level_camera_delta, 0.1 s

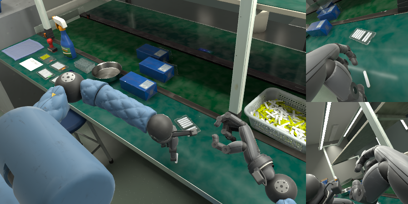R 119 594 578, -86 14 49, 35 -54 77, 8, tips 17 29 108, 25 64 109, 6 44 75, -13 40 66. L 5 765 660, 11 99 -10, 3 -10 -99, 29, tips 17 -15 108, 27 -77 109, 6 -44 75, -13 -40 67. Camera 807, -5 64 77, 100 9 0

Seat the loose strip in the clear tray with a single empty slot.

R503504496500500500500t500500500i500500500m500500500r500500500 L502511498510502510501t500500500i500500500m500499500r500499500
